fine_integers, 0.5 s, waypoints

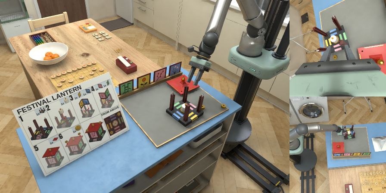R 654 80 161, 55 16 -82, -12 -95 -27, 44. Base. Camera 1400 706 858, -44 -62 -65, -82 58 1
65428,7957,16120,-27803,2890,-8215,4400,0,0,0

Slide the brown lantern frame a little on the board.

64156,7025,11196,-27579,1565,-9461,4400,-9,-7,0
